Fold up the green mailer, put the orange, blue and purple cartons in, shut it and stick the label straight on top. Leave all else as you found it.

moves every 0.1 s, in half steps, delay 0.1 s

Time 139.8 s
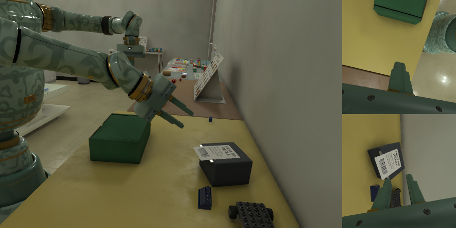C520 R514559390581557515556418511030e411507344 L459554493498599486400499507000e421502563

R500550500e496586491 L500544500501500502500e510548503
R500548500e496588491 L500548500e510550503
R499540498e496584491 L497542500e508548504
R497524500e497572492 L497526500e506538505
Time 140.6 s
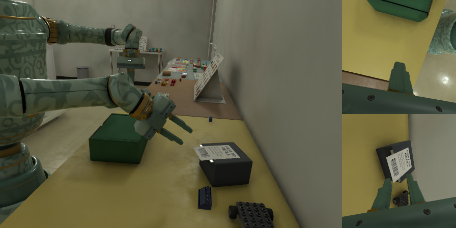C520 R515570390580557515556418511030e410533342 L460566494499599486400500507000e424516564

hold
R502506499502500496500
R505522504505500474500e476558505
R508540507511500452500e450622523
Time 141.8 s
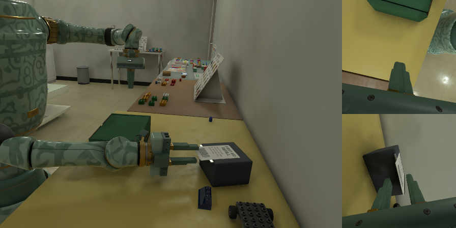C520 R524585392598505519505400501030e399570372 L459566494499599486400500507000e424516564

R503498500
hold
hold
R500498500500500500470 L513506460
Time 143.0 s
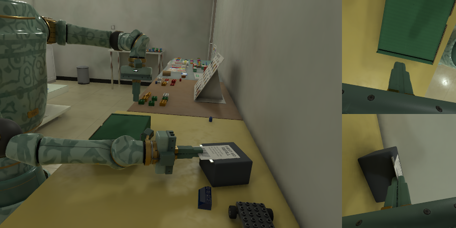C520 R527583393598505519505400500000e402569373 L469572463498599487400499507000e440519537

R490454497
R488448497
R489446498
R488458501
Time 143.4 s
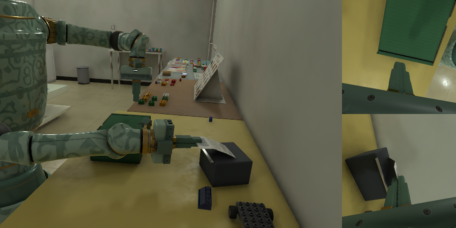C520 R525574392598505519505400501000e400567366 L469571463499599486400500507000e440519537

R482474509500502500500
R448490534500506500500
R409496558500510503500e436552511
R387498570500510503500e422560523
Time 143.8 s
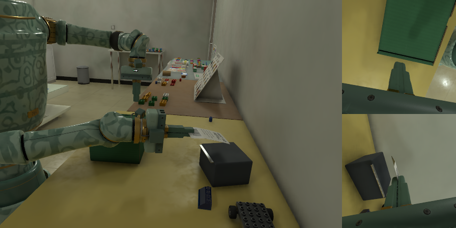C520 R517569397599506516506400501000e397568362 L469571463499599486400500507000e440519537

R386498571500512500500e419558538
R387500570500512500500e420556553
R388500571501512502500
R387500570501512502500
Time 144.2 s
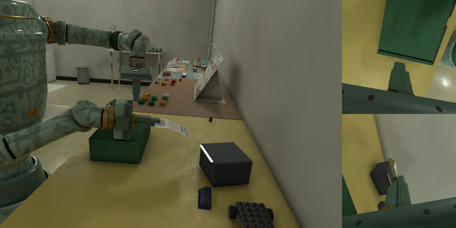C520 R493569412599508508508400500000e380580369 L469571463499599486400500507000e440519537

R387500570500512500500
R386500571498512501500
R388500571498512501500
R395500566500512500500e413506568
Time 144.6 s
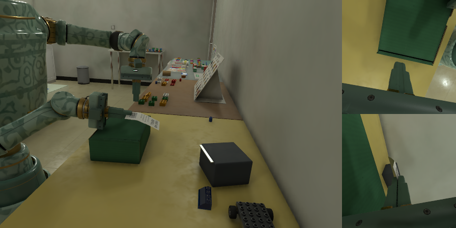C520 R469570426600510499510400500000e362588384 L469571463499599486400500507000e440519537

R408500557500510500500
R444498535500506500500
R478498514
hold
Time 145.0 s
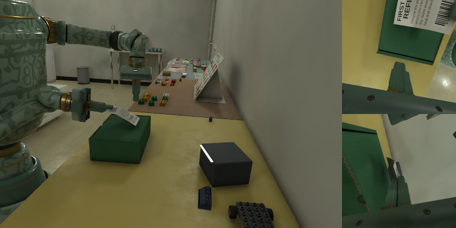C520 R454570436599510493510401499000e347588396 L469571463499599486400500507000e440519537

hold
R504514499500502500500
R507526500500504500500 L500500493
R504532499500504500500 L505508456
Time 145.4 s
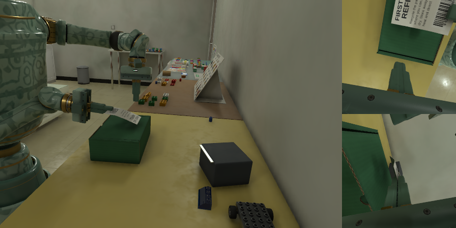C520 R455572436599510492510401499000e347588396 L469571463499599486400500507000e440519537

R499530498 L508514417
R496530498 L509518396
R494526499 L510520397
R496516501 L509522408
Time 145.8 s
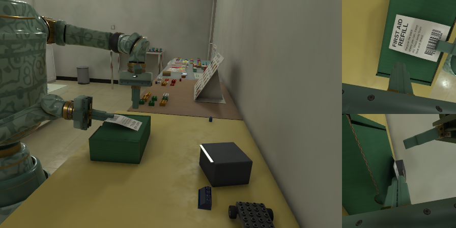C520 R455578436599510491510401499000e346588396 L471574446498599487400499507000e443520523

L508526427499498498500
L505534456
L501542482
L499528496
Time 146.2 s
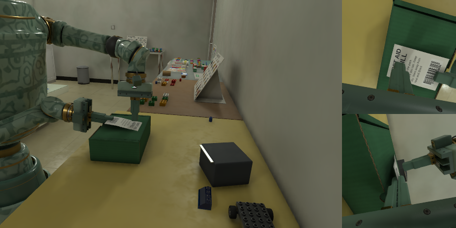C520 R454580436599510491510401499000e345588395 L472581433498599486400499507000e443524507

R500500500 L500510500
hold
hold
L500500500
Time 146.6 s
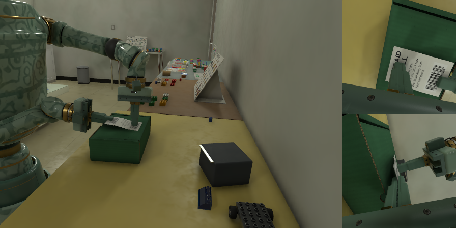C520 R454580436599510491510401499000e345588395 L472584433499599486400500506000e443526507

L498506501
L498512501
L500512500
L500510500
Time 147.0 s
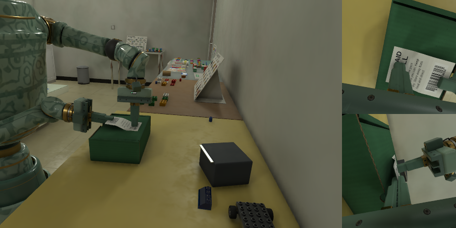C520 R454580436599510491510401499000e345588395 L472585433499599486400500506000e443527507

hold
L500508500
hold
hold
R498498501500500500510
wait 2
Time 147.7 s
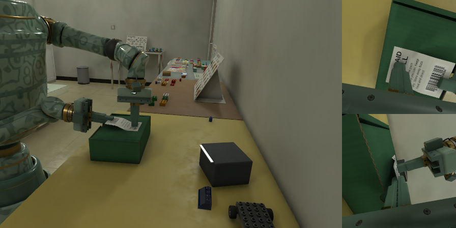C520 R454580436599511491510401499000e345588395 L472585433499599486400500506000e443527507

hold
hold
hold
hold
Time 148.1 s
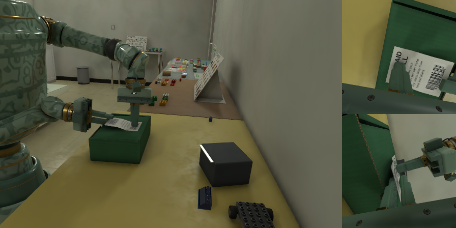C520 R454580436599510491510401499010e345588395 L472585433499599486400500506000e443527507

hold
Re508502491
Re520502477
Re528502471
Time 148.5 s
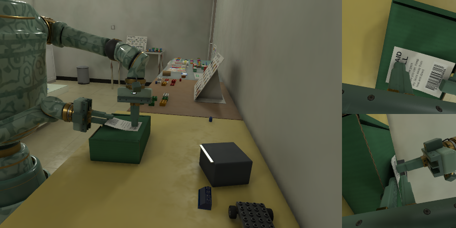C520 R454580436599510491510401499010e346588395 L472585433499599486400500506000e443527507

R489500498
R473498500
R467496502e480498493
R471494502
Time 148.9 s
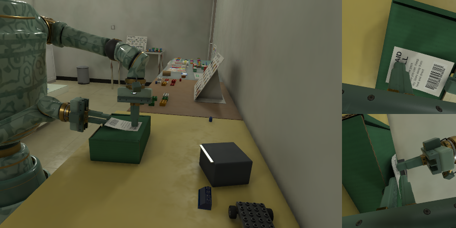C520 R450579436599510491510401499010e347588390 L472585433499599486400500506000e443527507

R480496470 L488496501
R489496426 L474480502
R494494399 L458478501
R495494394501500502500 L448494501
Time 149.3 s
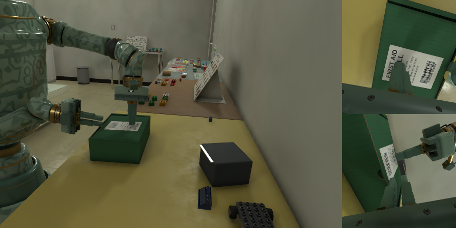C520 R447579426599511491511401499010e342587383 L469582433499599486400500506000e443526508

R503494398501500512500e492478416 L461514502
R515492406501502524500e510482430 L486526501
R524490422501502532500 L500522500
R527490440502500536500
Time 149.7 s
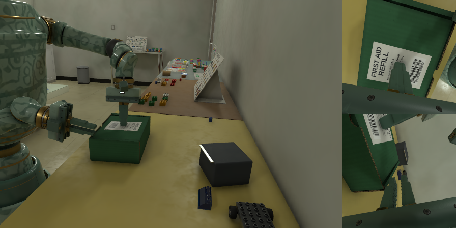C520 R448577405597522491522402498010e341583366 L462585433499599486400500506000e443527511

R528490454503500538500 L490496500
R529490458503500538500 L474480502
R526490461503498538500 L460478503
R523490460502498539500 L450492503
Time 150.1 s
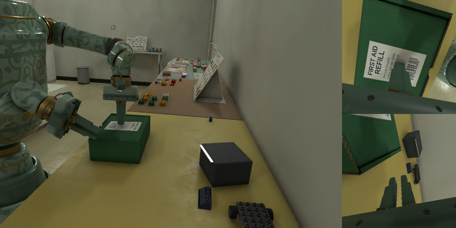C520 R454575395588547492547412496010e351583363 L459582434499599486400500506000e443526512

R523490460503498540500 L461512502
R523490460503500538500 L486524501
R515492474502500526500 L500522500
hold
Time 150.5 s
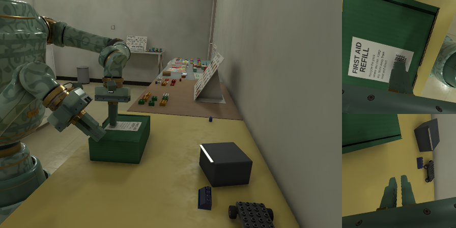C520 R459573387573568495568427495010e367583367 L453585434499599486400500506000e443526514

R499500498501500504500 L500490500
L500470500
R500498500500500500500 L500466500
hold
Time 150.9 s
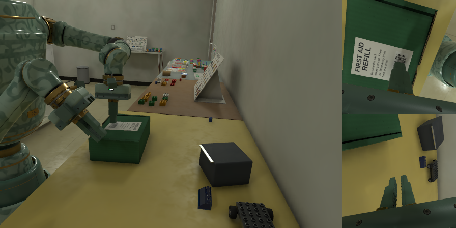C520 R459573386570571496571430495010e371583368 L453581434499599486400500506000e443525514

hold
L500498500
R500500500500500500540 L498498501500500500540
R498500501500500500540 L493490530502500496540
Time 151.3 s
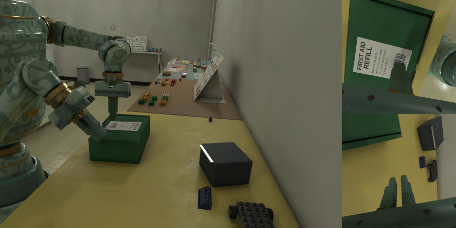C520 R459572386570571496571429495010e371583368 L453580434499599486400500506000e443524514

R498500501500500500540 L486482571506500491540
R498498501500500500531 L481474594506500485530
L478472601506500485500
L478472601508498487500
